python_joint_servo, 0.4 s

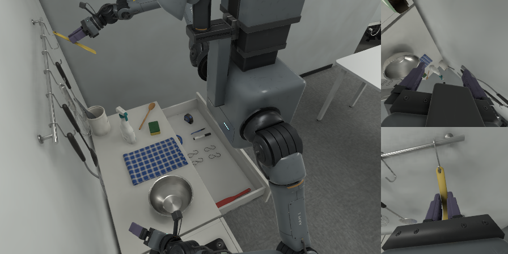R joints 23 115 -40 92 0 20 -72, 541 -656 805, 93 9 -36, 9 -100 0, 17. L joints -4 40 9 120 -69 -7 158, 445 217 517, 47 -70 -54, 58 -21 78, 94. Torso joints 670. Base. Camera 389 550 1346, -22 -64 -73, -94 35 -2
right.servo_j([0.407, 2.015, -0.693, 1.614, 0.000, 0.347, -1.263])
right.gripper.move(0.017)
left.servo_j([-0.078, 0.705, 0.153, 2.103, -1.205, -0.126, 2.757])
left.gripper.move(0.094)
torso.move(0.670)
base.move(0.000, 0.000, 0.000)

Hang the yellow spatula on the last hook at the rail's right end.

right.servo_j([0.538, 1.860, -0.929, 1.607, 0.351, 0.220, -1.345])
right.gripper.move(0.001)
